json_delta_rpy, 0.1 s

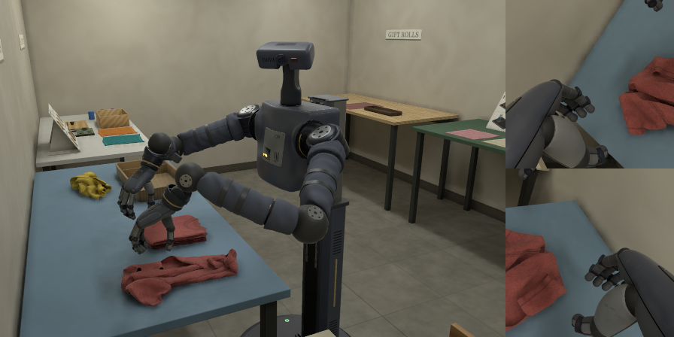R 570 -57 191, 0 0 -100, 94 34 0, 50, tips 15 15 124, 21 79 125, 4 79 125, -12 80 122, -28 82 110. L 605 193 192, 0 0 -100, -82 57 0, 50, tips 15 -15 124, 21 -79 125, 4 -80 125, -12 -80 122, -28 -82 109. Base. Camera 905 1227 724, -48 -83 -30, -87 50 -1

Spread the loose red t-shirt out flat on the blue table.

{"right": {"position": {"x": 1.8, "y": 1.3, "z": -3.6}}, "left": {"position": {"x": 1.1, "y": -1.7, "z": -4.1}, "rotation": {"roll": 0.0, "pitch": 0.0, "yaw": 0.3}, "grip": 0.51, "middle": {"middle_x": 0.0, "middle_y": 1.7, "middle_z": 0.0}, "ring": {"ring_x": 0.0, "ring_y": 0.9, "ring_z": 0.0}}}
